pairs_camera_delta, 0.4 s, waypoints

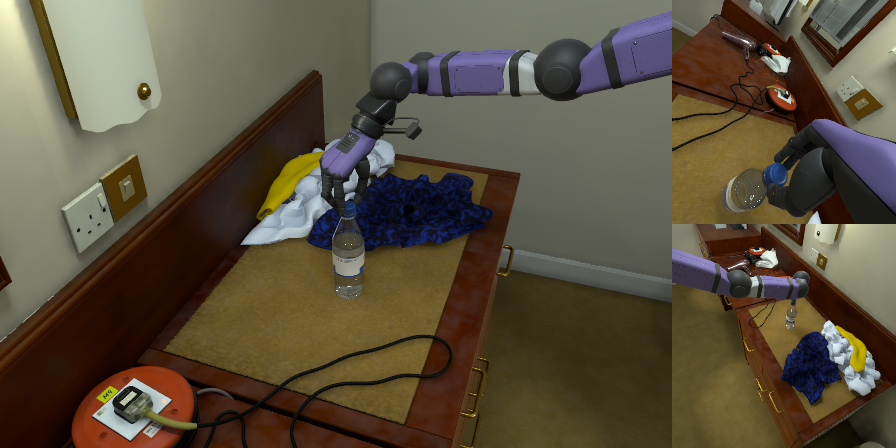R 21 -40 1103, 2 82 58, -81 36 -47, 26, tips 15 25 123, 25 65 123, 6 66 124, -8 31 78, -18 32 70. Base. Camera 823, -3 -82 -57

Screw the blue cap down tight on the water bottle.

position x=+5 y=+11 z=+6 rotation rx=-0.3 ry=+4.2 rz=+2.4 grip=-17 thumb thumb_x=+3 thumb_y=+24 thumb_z=-10 index index_x=-2 index_y=-14 index_z=-3 middle middle_x=-1 middle_y=-10 middle_z=-5 ring ring_x=+0 ring_y=-1 ring_z=-4 little little_x=+2 little_y=-1 little_z=-4
